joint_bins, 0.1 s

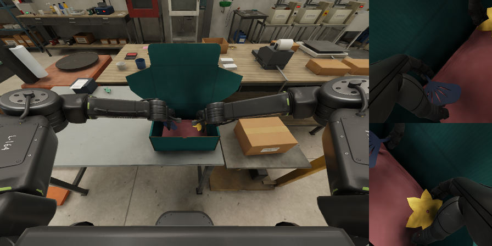R joints 98 34 -119 111 -134 55 -93, 527 -82 92, 0 0 -100, 98 18 0, 59, tips 12 0 105, 20 73 105, 5 70 105, -8 36 47, -18 35 43. L joints 91 34 -109 107 46 -61 82, 539 71 92, 0 0 -100, -99 16 0, 60, tips 13 -2 105, 20 -74 106, 5 -77 106, -9 -36 47, -18 -35 43. Torso joints 761. Base. Head 0 50. Camera 132 0 576, 64 0 -77, 0 -100 0

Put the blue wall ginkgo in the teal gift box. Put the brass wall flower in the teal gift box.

124 127 127 126 124 127 130 139 128 128 128 128 128 128 128 128 128 128 128 128 128 128 128 125 127 128 126 125 130 129 143 128 128 128 128 128 128 128 128 128 128 128 128 128 128 128 128 128 128 128 128 128
